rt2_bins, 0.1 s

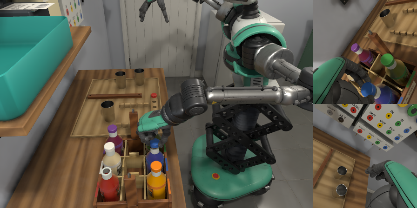R 484 -3 371, 0 0 -100, 100 0 0, 96, tips 15 -12 123, 21 106 124, 4 106 125, -13 107 122, -28 104 102. L 381 581 181, -1 1 -100, -96 29 1, 21, tips 15 -29 124, 24 -65 126, 6 -64 125, -10 -43 56, -22 -42 51. Base. Camera 299 1026 641, 14 -80 -58, -99 -17 0

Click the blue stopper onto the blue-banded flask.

0 128 128 128 128 128 128 0 128 128 128 128 128 128 128 128 128 128 128 128 128 128 128 128 128 125 128 128 128 241 129 120 123 127 132 126 128 132 126 128 128 128 128 128 128 128 128 128
